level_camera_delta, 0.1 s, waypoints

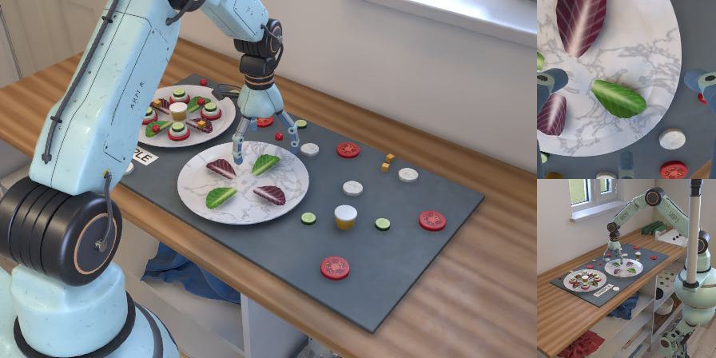R -26 757 1068, 0 100 0, 69 -1 73, 123, tips 0 -69 147, 60 34 147, -60 35 147. Base. Camera 829, -1 63 78, 100 2 0

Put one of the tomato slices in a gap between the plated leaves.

R500500550501517500484t500506500i490495500m509495500 B500500500
